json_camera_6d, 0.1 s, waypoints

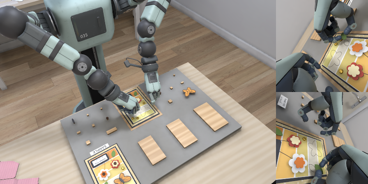R -31 79 856, 5 68 73, 98 11 -17, 3, tips 15 27 90, 15 48 91, 6 36 58, -8 35 51. L 51 26 891, 5 68 73, -22 -71 67, 29, tips 13 -10 91, 13 -69 91, 6 -36 63, -8 -34 55. Base. Camera 1516, -5 -68 -73
{"right": {"position": [-0.031, 0.079, 0.856], "rotation": [0.197, -0.722, 0.663, 0.979, 0.112, -0.170], "gripper": 0.003, "thumb": [0.015, 0.027, 0.090], "index": [0.015, 0.048, 0.091], "middle": [0.006, 0.036, 0.058], "ring": [-0.008, 0.035, 0.051]}, "left": {"position": [0.051, 0.026, 0.891], "rotation": [-0.975, 0.189, -0.115, -0.216, -0.707, 0.674], "gripper": 0.029, "thumb": [0.013, -0.010, 0.091], "index": [0.013, -0.069, 0.091], "middle": [0.006, -0.036, 0.063], "ring": [-0.008, -0.034, 0.055]}, "base": [0.000, 0.000, 0.000]}

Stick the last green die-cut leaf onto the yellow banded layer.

{"right": {"position": [-0.023, 0.077, 0.858], "rotation": [0.167, -0.724, 0.669, 0.984, 0.085, -0.153], "gripper": 0.001, "thumb": [0.015, 0.029, 0.090], "index": [0.015, 0.046, 0.090], "middle": [0.005, 0.037, 0.058], "ring": [-0.008, 0.035, 0.051]}, "left": {"position": [0.122, 0.009, 0.904], "rotation": [-0.962, 0.228, -0.149, -0.268, -0.695, 0.667], "gripper": 0.030, "thumb": [0.013, -0.011, 0.090], "index": [0.013, -0.068, 0.091], "middle": [0.006, -0.036, 0.063], "ring": [-0.008, -0.034, 0.055]}, "base": [0.000, 0.000, 0.000]}
